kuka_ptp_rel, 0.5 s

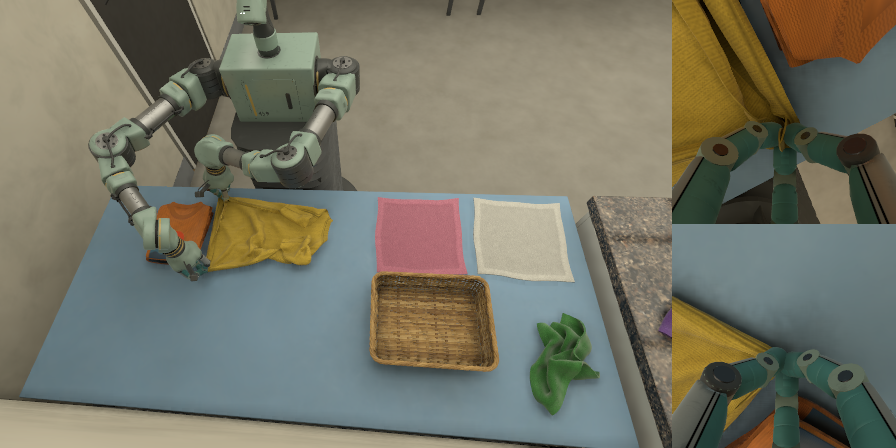R joints 97 32 -109 78 -103 87 -82, 584 -201 835, 0 9 -100, 18 -98 -9, 0, tips 0 -5 148, 2 4 145, -7 7 148. L joints 93 -12 -99 103 -118 81 9, 304 -201 835, 0 -21 -98, 9 -97 21, 1, tips 0 8 146, 7 -5 148, -8 -4 146. Torso joints 281. Base. Camera 968 315 1835, -49 -10 -87, -8 99 -7

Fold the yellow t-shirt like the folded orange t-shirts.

R: GRIP(50.6)
L: PTP_REL {A1 3.12, A2 0.47, A3 0.56, A4 -1.06, A5 3.91, A6 -0.86, A7 -12.86}
L: GRIP(44.9)
